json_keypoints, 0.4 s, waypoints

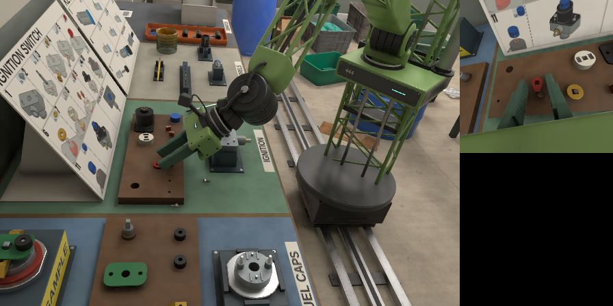R 1154 -8 37, 65 -45 -62, -57 -82 0, 34. Base. Camera 1558 520 559, -62 -51 -59, -69 71 11
{"arm": {"points": [1076.5, 45.5, 110.7, 1169.4, 14.1, 36.6, 1139.1, -30.1, 36.7]}, "base": [0.0, 0.0, 0.000]}

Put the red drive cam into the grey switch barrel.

{"arm": {"points": [1085.2, 39.7, 102.5, 1178.2, 8.3, 28.4, 1147.9, -35.8, 28.5]}, "base": [0.0, 0.1, 0.000]}
